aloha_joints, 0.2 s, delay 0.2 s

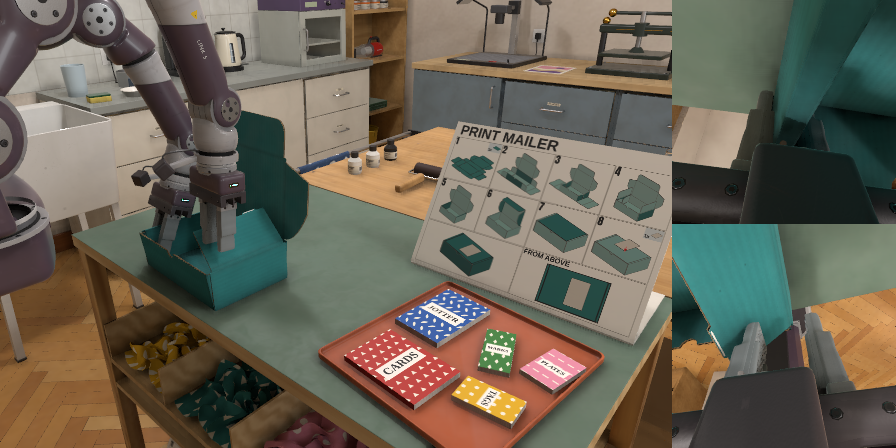R joints -10 37 12 112 2 25 10, 393 -124 130, -10 0 -99, -1 -100 1, 36. L joints -10 62 12 84 6 47 4, 400 115 38, -42 0 -91, -2 -100 1, 20. Torso joints 768. Base. Camera -44 -846 524, 64 65 -41, 70 -71 -2
[-0.169, 1.074, 0.214, 1.460, 0.100, 0.821, 0.067, 0.21, -0.183, 0.646, 0.202, 1.955, 0.033, 0.441, 0.167, 0.38, 0.768, 0.000, 0.000, 0.000]

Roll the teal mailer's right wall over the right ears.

[-0.173, 1.074, 0.213, 1.459, 0.092, 0.823, 0.079, 0.17, -0.178, 0.917, 0.156, 1.683, 0.097, 0.724, 0.106, 0.68, 0.768, 0.000, 0.000, 0.000]
